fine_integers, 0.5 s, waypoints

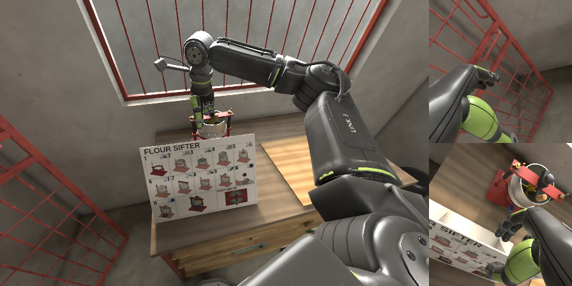R 504 -209 331, -43 18 -89, 81 -35 -47, 45, tips 15 17 124, 23 77 126, 6 77 125, -10 40 66, -21 39 59. L 374 345 415, 1 0 -100, -98 -17 -1, 96, tips 15 12 123, 21 -106 124, 4 -106 125, -13 -107 122, -28 -104 102. Base. Head -29 42. Camera 96 -40 641, 65 -36 -67, -49 -87 0
50401,-20907,33109,-22671,-14941,3723,4461,1459,1699,12424,2335,7653,12557,601,7666,12527,-968,4016,6593,-2127,3878,5949,37441,34508,41538,-24032,20144,-169,9600,1505,1199,12309,2110,-10567,12423,401,-10621,12530,-1254,-10690,12154,-2814,-10438,10221,0,0,0,-5096,7323

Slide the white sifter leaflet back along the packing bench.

50418,-20907,33274,-22664,-14940,3741,4483,1468,1684,12425,2331,7676,12552,597,7674,12524,-987,4043,6570,-2068,3888,5899,37464,34486,41537,-24037,20149,-170,9600,1501,1195,12310,2112,-10563,12425,401,-10616,12531,-1257,-10692,12153,-2816,-10435,10223,17,2,1,-5099,7323
